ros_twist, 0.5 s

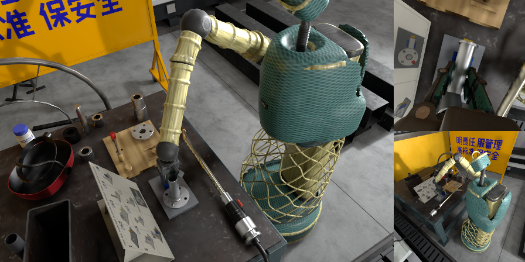R 722 105 122, 3 -25 -97, -99 -13 1, 33. Base. Camera 852 954 1226, -22 -67 -71, -93 37 -6

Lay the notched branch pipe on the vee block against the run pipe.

twist: {linear: {x: 0.000, y: -0.002, z: -0.026}, angular: {x: 0.00, y: 0.00, z: 0.00}}
gripper: {position: 0.000}
cmd_vel: {linear: {x: 0.000, y: 0.000}, angular: {z: 0.000}}
